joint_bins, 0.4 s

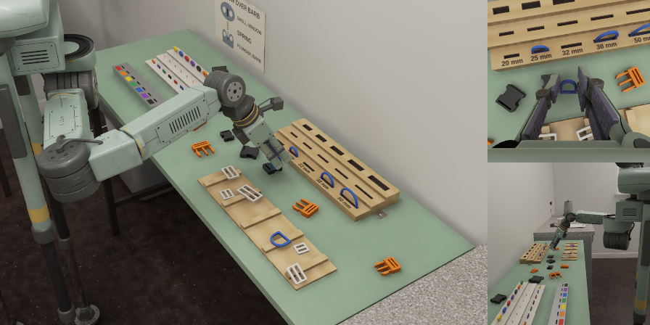R joints 97 92 -79 124 -94 68 23, 676 -212 73, 53 6 -85, 11 -99 1, 27. Torso joints 588. Base. Camera 306 -1285 901, 21 77 -60, 97 -26 0

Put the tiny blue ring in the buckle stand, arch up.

136 85 108 168 40 78 159 42 128 128 128 128
